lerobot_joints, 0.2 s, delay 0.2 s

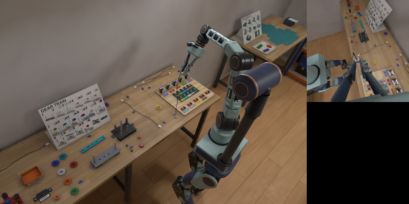R joints 48 12 20 88 25 93 -112, 435 -94 453, 6 51 -86, 99 -12 0, 16. Torso joints 394. Base. Camera -175 1020 1384, 42 -57 -71, -74 -67 9
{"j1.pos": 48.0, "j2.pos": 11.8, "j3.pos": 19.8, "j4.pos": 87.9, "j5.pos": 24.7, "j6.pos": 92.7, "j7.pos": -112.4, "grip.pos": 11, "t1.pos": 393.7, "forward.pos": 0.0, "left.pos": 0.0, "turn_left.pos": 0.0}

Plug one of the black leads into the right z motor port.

{"j1.pos": 48.1, "j2.pos": 11.6, "j3.pos": 19.8, "j4.pos": 88.0, "j5.pos": 24.7, "j6.pos": 92.8, "j7.pos": -112.5, "grip.pos": 0, "t1.pos": 393.7, "forward.pos": 89.6, "left.pos": -15.6, "turn_left.pos": -5.5}
